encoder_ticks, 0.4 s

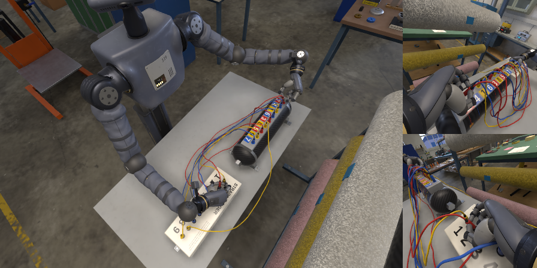R joints 15 15 -2 79 73 -81 -15, 496 -126 88, -39 67 -64, 87 50 0, 1, tips 18 35 106, 19 56 108, 7 45 62, -10 43 55, -22 42 51. L joints 23 39 8 68 91 -94 -17, 510 366 196, -29 -71 -63, -92 38 0, 1, tips 18 -35 106, 19 -56 108, 7 -45 63, -11 -43 56, -22 -42 51. Torso joints 818. Base. Camera 661 -359 978, -38 37 -85, 78 63 -8
2223,2214,2025,2950,2874,1130,1876,1,18,35,106,19,56,108,7,45,62,-10,43,55,-22,42,51,2312,2493,2144,2819,3086,981,1853,1,18,-35,106,19,-56,108,7,-45,63,-11,-43,56,-22,-42,51,818,0,0,2048

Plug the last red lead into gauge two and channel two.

2221,2214,2027,2950,2876,1131,1874,0,19,49,99,21,43,100,7,45,62,-10,44,55,-21,41,52,2309,2494,2147,2832,3089,981,1862,0,18,-40,104,21,-50,104,7,-45,62,-11,-43,56,-21,-42,50,818,0,0,2048
